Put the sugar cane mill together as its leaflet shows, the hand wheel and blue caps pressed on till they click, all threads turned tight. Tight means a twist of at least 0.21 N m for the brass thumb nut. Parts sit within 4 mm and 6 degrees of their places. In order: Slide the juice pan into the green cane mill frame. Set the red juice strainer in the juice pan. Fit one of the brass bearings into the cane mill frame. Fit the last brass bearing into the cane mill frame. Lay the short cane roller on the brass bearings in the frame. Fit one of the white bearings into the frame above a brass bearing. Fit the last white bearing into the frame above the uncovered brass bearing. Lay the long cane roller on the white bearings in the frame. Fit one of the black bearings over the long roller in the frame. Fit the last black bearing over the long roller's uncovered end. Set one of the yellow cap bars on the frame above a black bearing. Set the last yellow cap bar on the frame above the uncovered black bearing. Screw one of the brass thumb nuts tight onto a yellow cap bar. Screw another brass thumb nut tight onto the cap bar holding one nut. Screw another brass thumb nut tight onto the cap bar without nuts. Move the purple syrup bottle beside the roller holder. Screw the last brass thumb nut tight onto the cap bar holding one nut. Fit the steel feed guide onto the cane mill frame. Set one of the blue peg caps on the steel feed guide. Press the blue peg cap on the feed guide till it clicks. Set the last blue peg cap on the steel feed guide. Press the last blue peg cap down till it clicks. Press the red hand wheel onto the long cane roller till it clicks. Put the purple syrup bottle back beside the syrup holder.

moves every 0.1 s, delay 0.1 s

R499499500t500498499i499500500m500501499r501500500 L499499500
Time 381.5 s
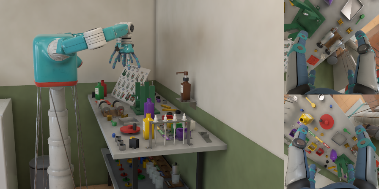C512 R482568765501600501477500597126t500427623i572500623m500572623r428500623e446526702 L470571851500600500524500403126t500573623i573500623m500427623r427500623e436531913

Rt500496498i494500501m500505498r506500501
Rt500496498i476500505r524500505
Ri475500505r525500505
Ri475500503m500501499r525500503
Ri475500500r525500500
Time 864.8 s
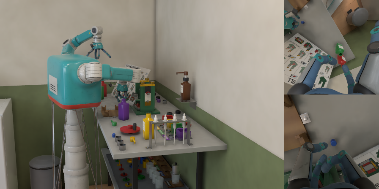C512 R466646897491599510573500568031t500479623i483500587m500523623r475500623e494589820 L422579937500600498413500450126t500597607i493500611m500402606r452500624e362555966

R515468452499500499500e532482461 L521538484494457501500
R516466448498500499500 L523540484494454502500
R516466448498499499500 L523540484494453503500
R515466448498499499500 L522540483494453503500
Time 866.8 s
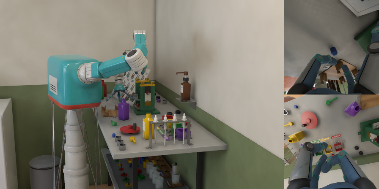C512 R501578788499600501573500568031t500479623i483500587m500523623r475500623e493553721 L464652908507594467597500522126t500601603i493500611m500401606r452500624e398593963

R503492489
hold
hold
hold
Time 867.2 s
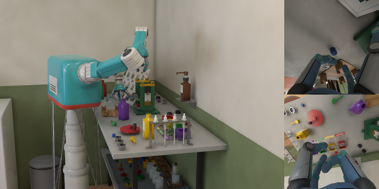C512 R502575784499600500573500568031t500479623i483500587m500523623r475500623e491553720 L464652908508594467597499523126t500601603i493500611m500401606r452500624e398593963

L499502502t500502498m500499499
L499507504500500501500
L499515503t500502498
L499519501
L499517499t500499501
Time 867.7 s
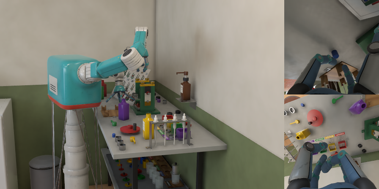C512 R502575784499600500573500568031t500479623i483500587m500523623r475500623e491553720 L464657909507594467597501523126t500603601i493500611m500401606r452500624e398596963

L500512498
L501507497
R500498500 L501502497t500499501
L500499498t500499501
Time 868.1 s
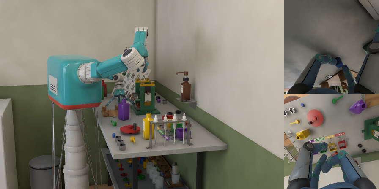C512 R502575784499600500573500568031t500479623i483500587m500523623r475500623e491553720 L464662908507594467597500522126t500602602i493500611m500401606r452500624e398598962

hold
Lt500499501
Lt500499501
Lr507500500
Lr505500501
Lr505500500
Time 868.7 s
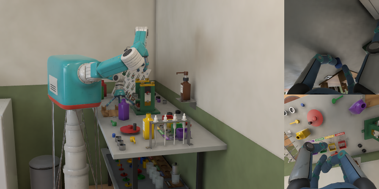C512 R502575784499600500573500568031t500479623i483500587m500523623r475500623e491553720 L464662908507594467597500523126t500601604i493500611m500401606r456500624e398598962

Lr505500500
Lr505500500
hold
Lr504500500
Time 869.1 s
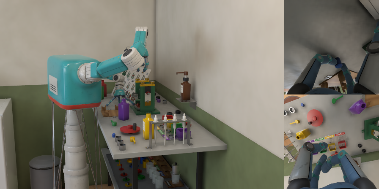C512 R502575784499600500573500568031t500479623i483500587m500523623r475500623e491553720 L464662908507594467597500523126t500600604i493500611m500401606r461500624e398598962

Lr504500500
Lr504500500
Lr504500500
Lr504500500
Lr504500500
Lr504500500
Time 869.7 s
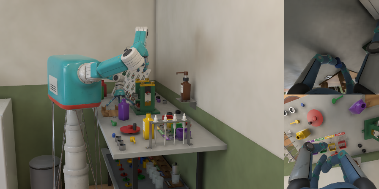C512 R502575784499600500573500568031t500479623i483500587m500523623r475500623e491553720 L464662908507594467597500523126t500600604i493500611m500401606r466500624e398598962

Lr504500500
L499496500
L499492500r504500500
L500486500i498500499r504500500
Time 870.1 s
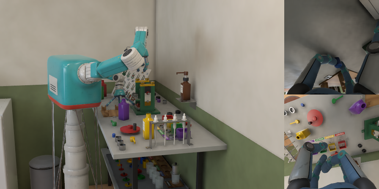C512 R503575784499600500573500568031t500479623i483500587m500523623r475500623e491553720 L464661908507594467597500523126t500600604i494500611m500401606r468500624e398598962

L500483500r504500500
L499483500i497500498
L499487500i496500497
L499493500
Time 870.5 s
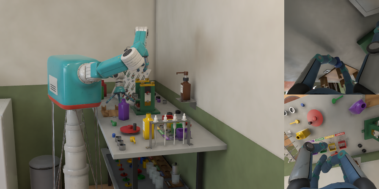C512 R503575784499600500573500568031t500479623i483500587m500523623r475500623e491553720 L464655908507594467597500523126t500600604i494500611m500401606r468500625e398594963

hold
hold
L504491497500497500500
L509481493500494499500
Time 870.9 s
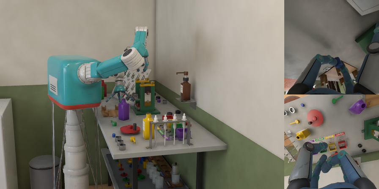C512 R502575784499600500573500568031t500479623i483500587m500523623r475500623e491553720 L464654908507594467597500523126t500600604i493500611m500401606r468500625e399594963

L516467487499490498500e513485497
L521457482499486497500e518480495
L524452480498484497500
L524455482498484498500
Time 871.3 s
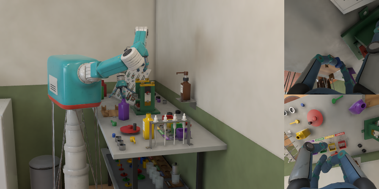C512 R502575784499600500573500568031t500479623i483500587m500523623r475500623e491553720 L472639902516593468592498539126t500600604i493500611m500401606r468500625e405586961

L521466487498487498500
L517480491498492499500
L513494497499496499500
L510502501
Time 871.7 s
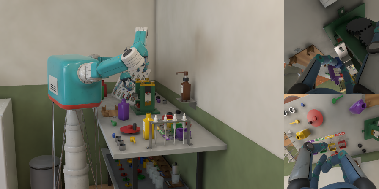C512 R502575784499600500573500568031t500479623i483500587m500523623r475500623e491553720 L481627897523592468584497554126t500600604i493500611m500401606r468500625e411583958

L506505502
L504503501
hold
hold
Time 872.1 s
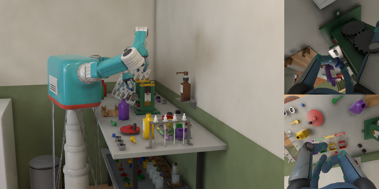C512 R503575784499600500573500568031t500479623i483500587m500523623r475500623e491553720 L484629898524592468584497554126t500600604i493500611m500401606r468500625e412584957

hold
L501500500501500500500
L503500501502500499500
L503502501
L502504501501500499500
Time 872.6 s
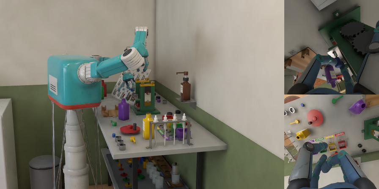C512 R503575784499600500573500568031t500479623i483500587m500523623r475500623e491553720 L485629898525592470584495554126t500600604i493500611m500401606r468500625e413584957

L500506501
L500505501
L499503500
hold
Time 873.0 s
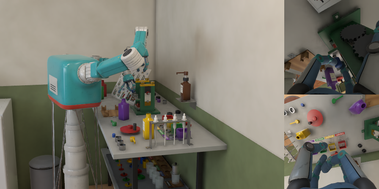C512 R503575784499600500573500568031t500479623i483500587m500523623r475500623e491553720 L485632899525592471584494554126t500600604i493500611m500401606r468500625e413585957

hold
hold
L500500500
L500502500499500500500
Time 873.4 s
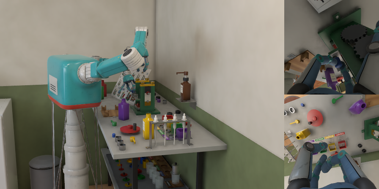C512 R503575784499600500573500568031t500479623i483500587m500523623r475500623e491553720 L485632899525592470584494554126t500600604i493500611m500401606r468500625e413585957

L500503500498500500500
L500502500
hold
hold
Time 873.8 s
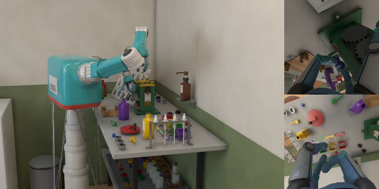C512 R502575784499600500573500568031t500479623i483500587m500523623r475500623e491553720 L486634899525592469584495554126t500600604i492500610m500401606r468500625e413586957

hold
L499499500i501500500r493500501
Li502500500
Li503500501r493500501
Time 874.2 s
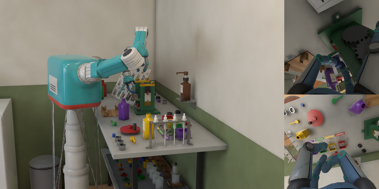C512 R503575784499600500573500568031t500479623i483500587m500523623r475500623e491553720 L486634899525592469584495554126t500600604i493500610m500401606r464500626e413586957

Li501500501r496500500
Lr497500499
Li499500500r497500499
Lr497500499
Lr497500499
Lr497500499
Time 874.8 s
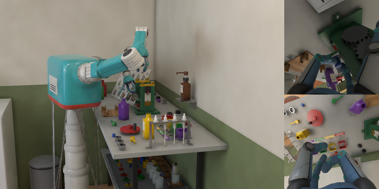C512 R503575784499600500573500568031t500479623i483500587m500523623r475500623e491553720 L486634899525592469584495554126t500600604i493500611m500401606r457500625e412586957

Lr497500499
Lr497500499
Lr497500499
Lt500498501m500501501r498500499
L499497500
L498495501
L498488502
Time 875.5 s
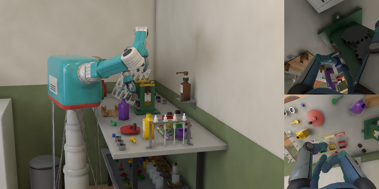C512 R503575784499600500573500568031t500479623i483500587m500523623r475500623e491553720 L485633899525592469584495554126t500598605i493500611m500401606r454500623e412586957

L498482501
L499481500
L499484499
L499490500
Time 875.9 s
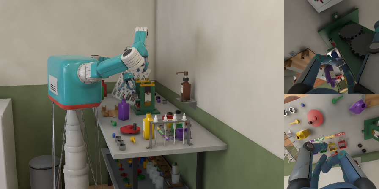C512 R503575784499600500573500568031t500479623i483500587m500523623r475500623e491553720 L485627899525592469584495554126t500598605i493500611m500401606r454500623e412583958

hold
hold
hold
Li515500511r517500500
Li515500508r510500504
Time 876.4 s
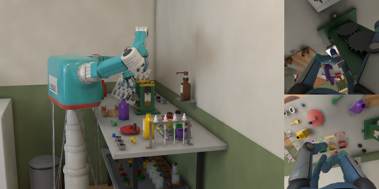C512 R503575784499600500573500568031t500479623i483500587m500523623r475500623e491553720 L485626900525592469584495554126t500598605i499500616m500401606r460500624e412582958

Li516500508r512500503
Li515500504r513500501
Li516500504r517500498
Li516500504r517500498
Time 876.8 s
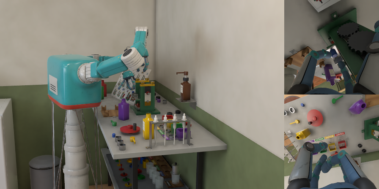C512 R503575784499600500573500568031t500479623i483500587m500523623r475500623e491553720 L485626900525592469584495554126t500598605i514500621m500401606r472500626e412582958

Li517500503r517500497
Li517500502r516500496
Li516500501r517500495
Li516500500r513500495
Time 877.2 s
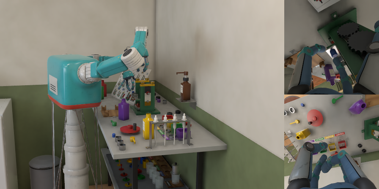C512 R503575784499600500573500568031t500479623i483500587m500523623r475500623e491553720 L485626900525592469584496554126t500598605i535500624m500401606r493500621e412582958

Li515500499
hold
hold
hold
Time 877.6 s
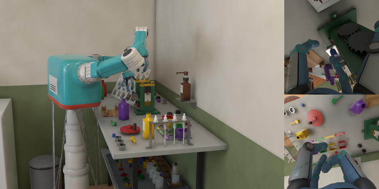C512 R503575784499600500573500568031t500479623i483500587m500523623r475500623e491553720 L485626900525592469584496554126t500598605i548500623m500401606r499500619e412582958

hold
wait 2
L502499496495500498500
L504500493491500497500
L505501491489500496500
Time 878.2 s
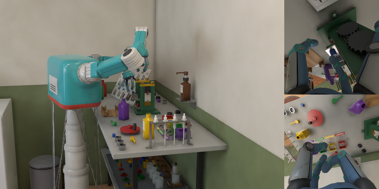C512 R503575784499600500573500568031t500479623i483500587m500523623r475500623e491553720 L486626898527590464584497555126t500598605i548500623m500401606r499500619e411584958

L506501490488500495500
L504503493491500497500
L501503497496500499500
hold
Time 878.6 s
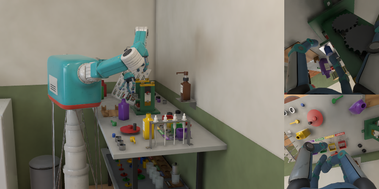C512 R502575784499600500573500568031t500479623i483500587m500523623r475500623e491553720 L488627895531582452584500555126t500598605i548500623m500401606r499500619e410590958

L499500499
hold
hold
L499501500
L499504500
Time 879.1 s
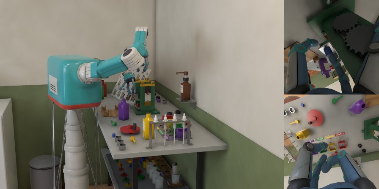C512 R503575784499600500573500568031t500479623i483500587m500523623r475500623e491553720 L488628895531582452584500555126t500598605i548500623m500401606r499500619e410590958

L499506500
L499509500500500500500
L499511500r502500500
L499512500r503500500
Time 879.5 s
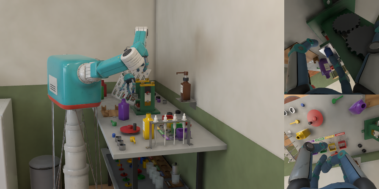C512 R502575784500600500573500568031t500479623i483500587m500523623r475500623e491553720 L488629895532581452584499554126t500598605i548500623m500401606r498500618e409591958

Lr505500500
Lr506500500
Lr508500499
L499513501r509500499
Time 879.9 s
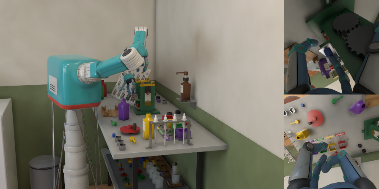C512 R502575784500600500573500568031t500479623i483500587m500523623r475500623e491553720 L488628895533581451584499554126t500598605i548500623m500401606r499500619e409591958

Lr509500498
L499515501
L499517501r507500497
L499519501r506500496
L499521501r504500495
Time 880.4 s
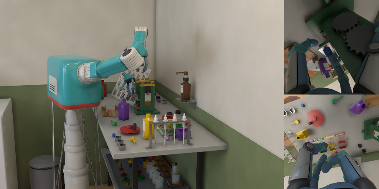C512 R502575784500600500573500568031t500479623i483500587m500523623r475500623e491553720 L488628894533581451584499554126t500598605i548500623m500401606r500500619e409591958

L499523501r503500495
L498523501
L498522502r504500500
L498522502r511500499
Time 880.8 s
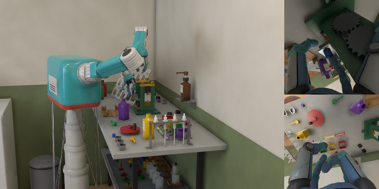C512 R502575784500600500573500568031t500479623i483500587m500523623r475500623e491553720 L488630894533581451584498554126t500598605i548500623m500401606r497500614e409592958

Lr511500499
hold
hold
L498523503r511500499
L498524503
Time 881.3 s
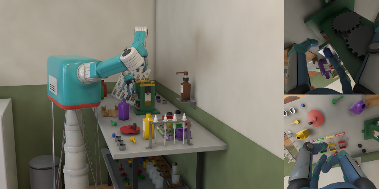C512 R502575784500600500573500568031t500479623i483500587m500523623r475500623e491553720 L489629894534580451584498554126t500598605i548500623m500401606r499500613e409592958

L498525503
Lr511500498
L497526503
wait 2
L502500502500500500500
hold
L502503500
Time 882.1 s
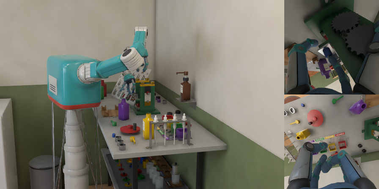C512 R503575784499600500573500568031t500479623i483500587m500523623r475500623e491553720 L489629894534580451584498554126t500598605i548500623m500401606r505500614e409592958

hold
hold
L499501501
L498498501
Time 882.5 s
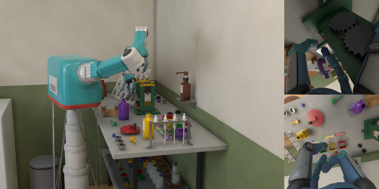C512 R502575784499600500573500568031t500479623i483500587m500523623r475500623e491553720 L489628894534580451584498554126t500598605i548500623m500401606r505500614e409592958

L497494503502500502500
L496492505505500503500
L494494508509500504500
L491499510512500506500
